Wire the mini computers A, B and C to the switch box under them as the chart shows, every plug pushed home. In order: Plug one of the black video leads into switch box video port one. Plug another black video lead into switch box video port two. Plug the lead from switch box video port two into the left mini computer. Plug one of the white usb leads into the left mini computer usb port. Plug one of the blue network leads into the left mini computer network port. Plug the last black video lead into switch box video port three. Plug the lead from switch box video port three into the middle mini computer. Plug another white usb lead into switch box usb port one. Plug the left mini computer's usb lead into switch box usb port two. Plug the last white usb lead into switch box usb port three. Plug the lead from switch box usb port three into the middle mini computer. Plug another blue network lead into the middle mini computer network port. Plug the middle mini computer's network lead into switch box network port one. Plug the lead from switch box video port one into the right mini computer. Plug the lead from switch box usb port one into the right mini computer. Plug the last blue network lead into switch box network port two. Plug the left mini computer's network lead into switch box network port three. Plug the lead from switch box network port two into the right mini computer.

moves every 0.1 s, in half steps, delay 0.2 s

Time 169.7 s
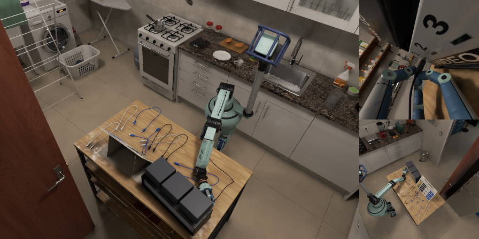C547 R574888423520498402507600500004t500486646i500507642m492502645e584838552

R486502489
R484504487
hold
hold
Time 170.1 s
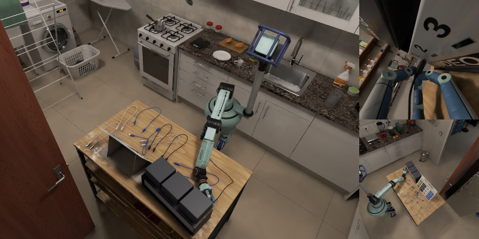C547 R573888422520499402506600500004t500486646i500507641m492502645e584841552

R491502495
hold
Ri483485484
R492502496502500499500t500520488i488486488m522490483
R493502498t500505495i503495498m506500494
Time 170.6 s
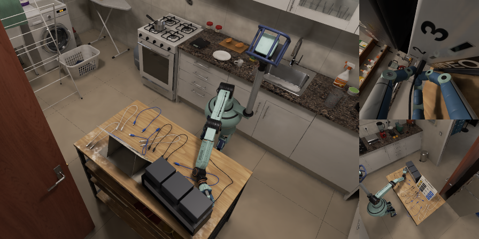C547 R573888421520499402506600500004t500486646i500507641m492502645e584842552

R496500498t500488500i521505504m487510501
R497500500t500484501i526508505m482513502
R501498502t500482502i525510505m479513503
Rt500492501i514506502m489506502
